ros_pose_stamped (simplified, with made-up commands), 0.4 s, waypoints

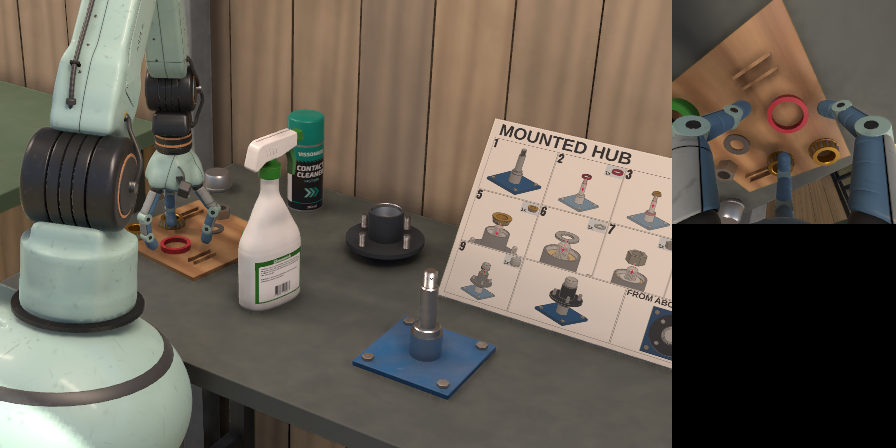R 353 181 31, 0 0 -100, -35 94 0, 84, tips 0 -50 147, 43 25 147, -44 25 147. Base. Camera -923 -937 856, 76 48 -43, 54 -84 2
pose: {position: {x: 0.3534, y: 0.1808, z: 0.0315}, orientation: {x: 0.177, y: -0.984, z: 0.000, w: 0.002}}
gripper: {position: 0.0843}
thumb: {thumb_x: 0.0000, thumb_y: -0.0499, thumb_z: 0.1465}
index: {index_x: 0.0435, index_y: 0.0252, index_z: 0.1465}
middle: {middle_x: -0.0435, middle_y: 0.0253, middle_z: 0.1465}
base: {forward: 0.0000, left: 0.0000, turn_left: 0.000}

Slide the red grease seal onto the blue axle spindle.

pose: {position: {x: 0.3476, y: 0.1776, z: 0.0262}, orientation: {x: 0.177, y: -0.984, z: 0.000, w: 0.002}}
gripper: {position: 0.0752}
thumb: {thumb_x: 0.0000, thumb_y: -0.0469, thumb_z: 0.1465}
index: {index_x: 0.0395, index_y: 0.0232, index_z: 0.1465}
middle: {middle_x: -0.0395, middle_y: 0.0233, middle_z: 0.1465}
base: {forward: 0.0000, left: 0.0001, turn_left: 0.000}
